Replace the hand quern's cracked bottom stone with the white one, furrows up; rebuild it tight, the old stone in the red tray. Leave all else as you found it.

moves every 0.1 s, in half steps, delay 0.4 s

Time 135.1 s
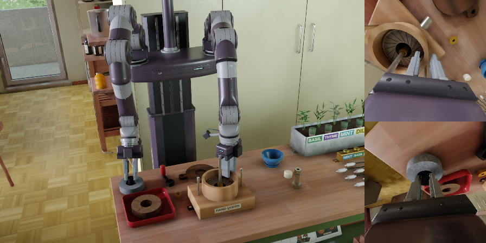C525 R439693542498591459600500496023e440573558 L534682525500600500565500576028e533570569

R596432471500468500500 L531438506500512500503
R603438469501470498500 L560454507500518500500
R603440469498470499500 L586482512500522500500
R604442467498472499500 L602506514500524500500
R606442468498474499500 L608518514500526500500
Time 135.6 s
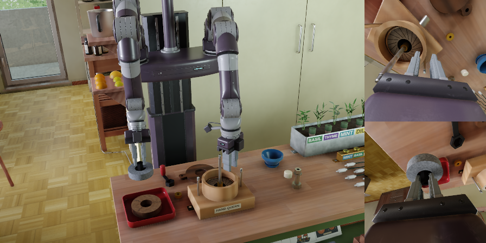C525 R452674538504592460599501512021e449554560 L536674526500600500567500574028e534564569

R603442469499476498500 L610522514500528500500
R603440469499476498500 L612524515500528500504
R601440468498478499500 L610524514500526500500
R601440468498480499500 L610524514500526500500
R601440468499482498500 L608522516499526498500
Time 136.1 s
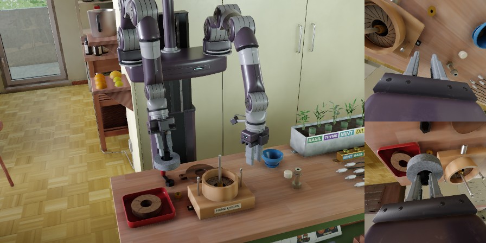C525 R479660529514592462593501536021e464541566 L560673528499600500581501559031e548560571

R601442468499482498500 L604522515499526498500
R596452471498484499500 L584518511499522498500
R590466474498486499500 L560516509501516498503
R567498482 L532510504
R540528490499494498500
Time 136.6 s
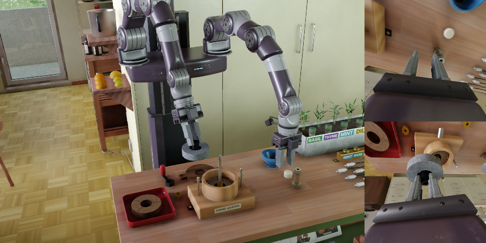C525 R505646521521592466585500552021e474534571 L589679532499600500593501538035e566571575

R516534496 L498498499498502499500
R502520499
R498506501
hold
hold
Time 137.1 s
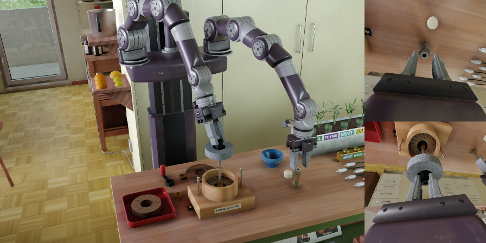C525 R523646515524592468580500560021e482538570 L600682533499600500596501528038e573579578

hold
R498496501
hold
L495496503
R495496503 L493496502
hold
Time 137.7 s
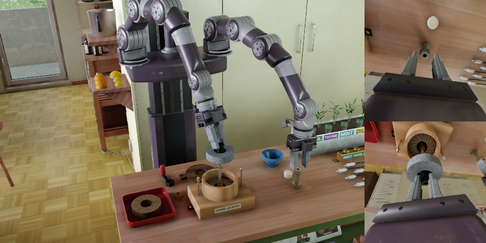C525 R523648515524592468580500560021e483541569 L600682533499600500596501528038e573579578

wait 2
R498496501 L497498503
R497502503 L497504503501500498500
R497506503 L495508503
R495508505 L495508503501500498500
R495506503 L495508503
